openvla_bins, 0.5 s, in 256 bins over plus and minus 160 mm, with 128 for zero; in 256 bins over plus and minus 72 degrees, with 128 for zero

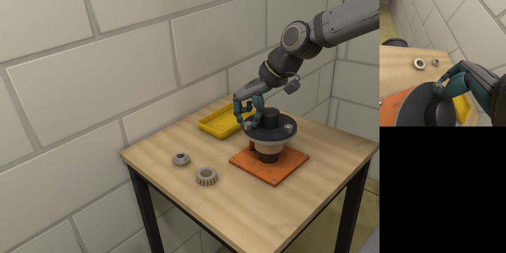R 137 -10 719, 11 85 51, -93 -9 35, 6, tips 13 26 105, 14 51 106, 6 38 52. Base. Camera 504, -12 -85 -51

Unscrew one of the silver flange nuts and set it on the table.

129 129 127 133 170 152 41 128 119 129 127 138 129 128 128 128 128 128 128
